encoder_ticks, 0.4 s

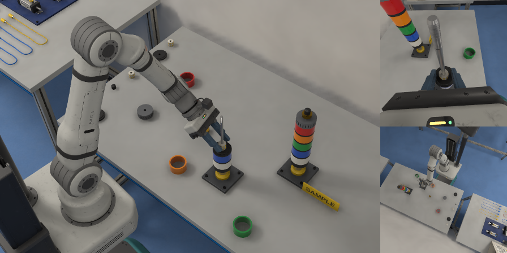R joints 1 17 134 -77 44 -41, 467 -158 935, 19 -68 -71, -96 -27 0, 38. Torso joints 459. Base. Camera -240 -897 2194, 41 51 -75, 74 -67 -6
2059,2245,3576,1172,2551,1580,38,459,0,0,2048

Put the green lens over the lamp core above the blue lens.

2025,2231,3586,1202,2567,1580,38,459,0,0,2048
